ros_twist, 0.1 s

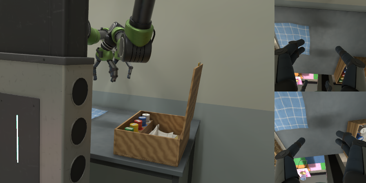R 535 151 1036, -1 -2 -100, 1 -100 2, 83, tips 0 -51 146, 12 50 147, -12 49 146. L 734 153 1033, -2 2 -100, 0 -100 -2, 83, tips 0 51 146, 12 -49 146, -12 -50 146. Base. Camera -559 -437 1200, 92 34 -18, 36 -93 5

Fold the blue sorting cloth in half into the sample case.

right_twist: {linear: {x: 0.002, y: -0.013, z: 0.012}, angular: {x: 0.04, y: 0.00, z: 0.00}}
right_gripper: {position: 0.083}
right_thumb: {thumb_x: 0.000, thumb_y: 0.000, thumb_z: 0.000}
right_index: {index_x: 0.000, index_y: 0.000, index_z: 0.000}
right_middle: {middle_x: 0.000, middle_y: 0.000, middle_z: 0.000}
left_twist: {linear: {x: 0.004, y: -0.017, z: 0.006}, angular: {x: 0.00, y: 0.00, z: 0.00}}
left_gripper: {position: 0.084}
left_thumb: {thumb_x: 0.000, thumb_y: 0.000, thumb_z: 0.000}
left_index: {index_x: 0.000, index_y: 0.000, index_z: 0.000}
left_middle: {middle_x: 0.000, middle_y: 0.000, middle_z: 0.000}
cmd_vel: {linear: {x: 0.000, y: 0.123}, angular: {z: 0.00}}
